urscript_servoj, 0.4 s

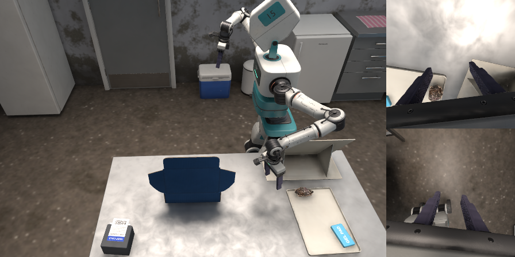R joints 140 58 -109 126 -63 93 -101, 346 -240 335, 14 -4 -99, -26 -97 0, 50. L joints 77 126 -95 115 92 -82 11, 123 562 111, -16 -7 -98, 38 -92 0, 89. Torso joints 394. Base. Camera 521 1534 1333, 0 -75 -66, -100 1 -2
servoj([2.4484, 1.0120, -1.9070, 2.1987, -1.1046, 1.6317, -1.7577]) # right
rq_move(156) # right
servoj([1.3373, 2.2015, -1.6540, 2.0139, 1.6131, -1.4373, 0.1879]) # left
rq_move(78) # left
set_torso([0.394])
set_base([0.000, 0.000, 0.0000])

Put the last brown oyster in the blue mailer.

servoj([2.4474, 1.0128, -1.9080, 2.2004, -1.1064, 1.6305, -1.7572]) # right
servoj([1.2642, 2.3727, -1.7507, 2.0138, 1.5356, -1.4558, -0.2049]) # left
set_base([0.000, 0.000, -0.0001])
